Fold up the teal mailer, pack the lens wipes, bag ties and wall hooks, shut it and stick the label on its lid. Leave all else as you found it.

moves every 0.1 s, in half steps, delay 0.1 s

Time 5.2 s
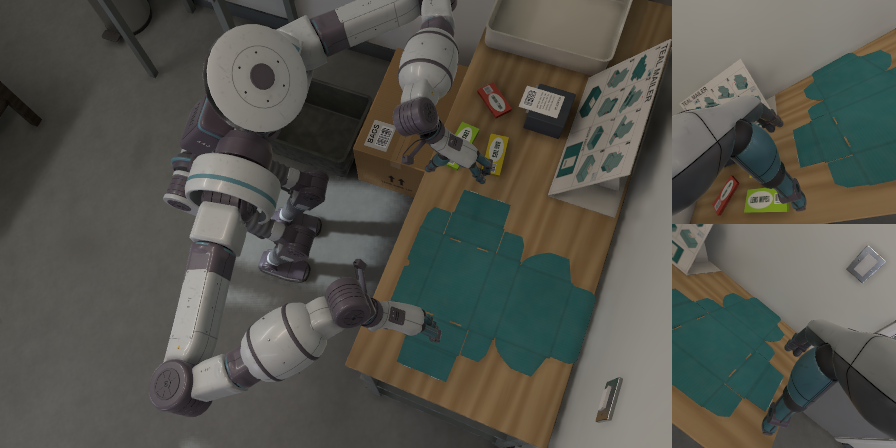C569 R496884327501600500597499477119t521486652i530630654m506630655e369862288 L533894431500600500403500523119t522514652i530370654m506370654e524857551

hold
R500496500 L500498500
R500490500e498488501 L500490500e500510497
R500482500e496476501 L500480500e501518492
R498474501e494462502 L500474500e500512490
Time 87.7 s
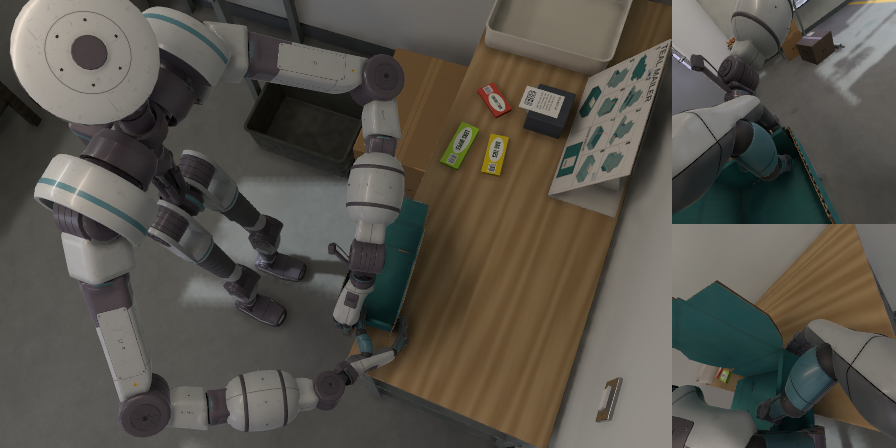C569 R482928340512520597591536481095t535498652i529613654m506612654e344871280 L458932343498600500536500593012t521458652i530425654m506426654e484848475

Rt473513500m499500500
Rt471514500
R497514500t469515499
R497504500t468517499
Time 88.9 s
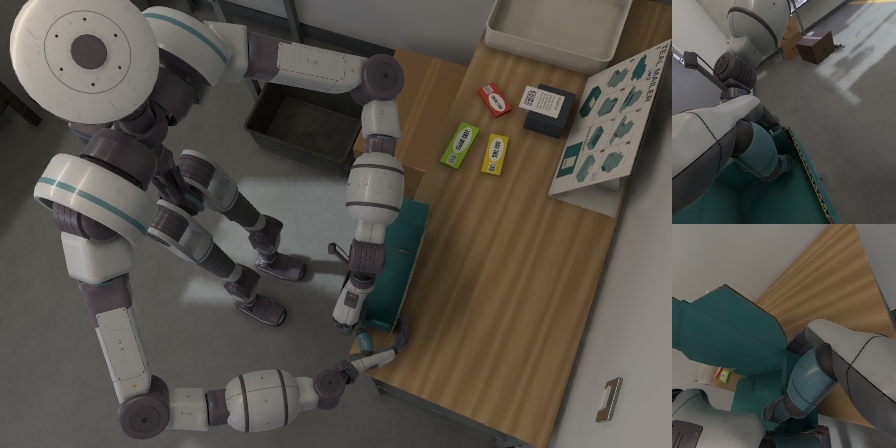C569 R482927340512520597590538481094t529498653i529613654m506613654e345869279 L458932343498600500536500593012t521458652i530425654m506425654e484848475

Rt467521497
Rt466523497
Rt466524497
R496524501t467524497
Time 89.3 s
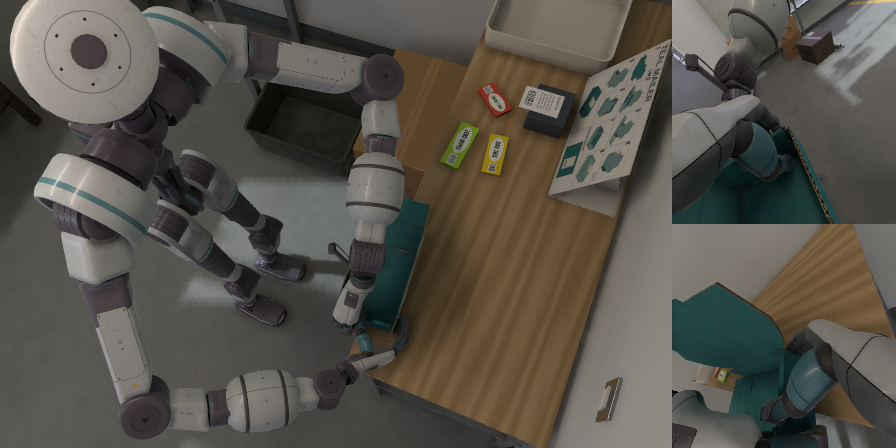C569 R482927340512521597590539481095t530497652i529613654m507613654e345869278 L458932343498600500536500593012t521458652i530425654m506425654e484848475

R496504501499494486500t467525497m499499500
R497490500501492484500t467525497
R500482500t470523497 L504500499500502500500
R503488498501496487500m500495500 L507500500
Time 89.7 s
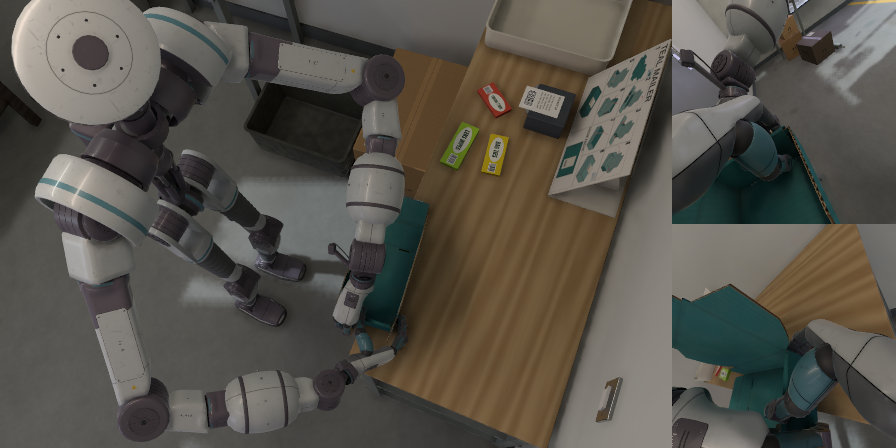C569 R481924340510521597591538483088t518506653i529613654m505616654e344868277 L458932343498600500536500593012t521457652i530425654m506425654e484849475

R508498494t482516497 L512500499500502500500
R511506492501500492500t484513497m500493500 L515500497501504502500
R513510491502502493500t491510498e502516513 L516500495501504502500
R512512489501502494500t494509499m501492500 L516500495500504500500
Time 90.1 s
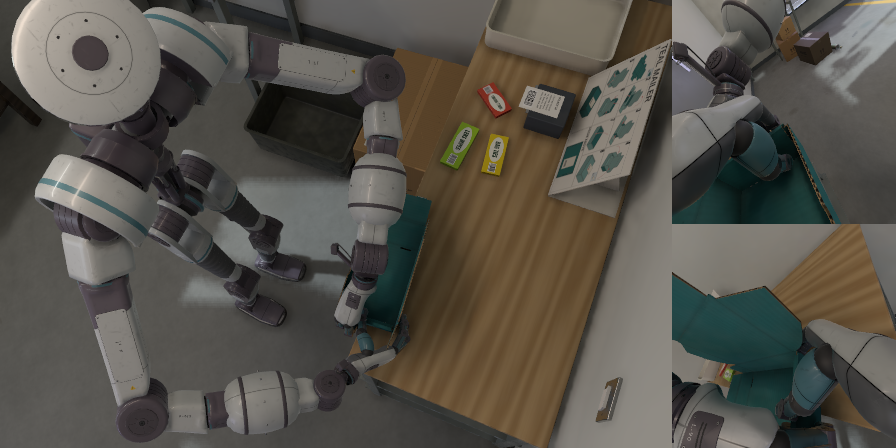C569 R483921339511521597592536482084t508510652i529613654m505617654e345868277 L459932343498600501539500592012t521457652i530424654m506425654e485848474

R510512490501502494500t496507499m501491500 L514500495500504500500
R510512490501504494500t497506500 L514500495500504500500t505483494
R508512491t499505500m500491500 L512502496498504501500
R507510492500502497500t496505499m500491499 L510500497
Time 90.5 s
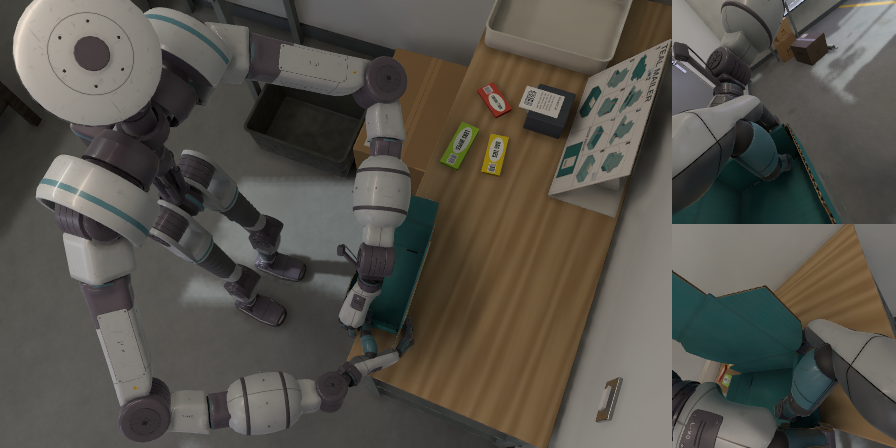C569 R485922338514520597592535479085t511508653i529613654m506616655e345869278 L462932342499600501542499591012t522457652i530424654m506425654e485847472

R504508495500502497500t498504500m500490499 L506500498
Rt499503500
Rt501502500
Rt502502500
